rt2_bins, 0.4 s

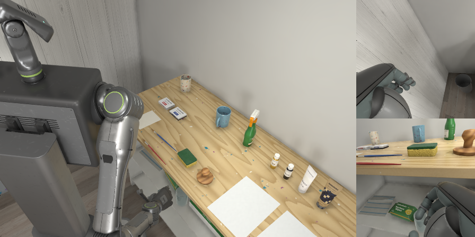R 162 -315 790, 47 43 -77, 69 -72 2, 12, tips 20 33 128, 21 75 130, 7 51 88, -11 48 79, -25 46 71. L 443 408 1526, 0 0 -100, -100 0 0, 114, tips 18 13 147, 25 -124 148, 5 -124 149, -15 -125 145, -33 -123 122. Camera -589 -519 2015, 73 9 -68, 13 -99 1

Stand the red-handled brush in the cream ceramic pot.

0 144 148 183 134 121 149 234 128 128 128 128 128 127 128 128 128 128 128 128 128 128 127 128 129 128 128 128 128 0 128 128 128 128 128 128 128 128 128 128 128 128 128 128 128
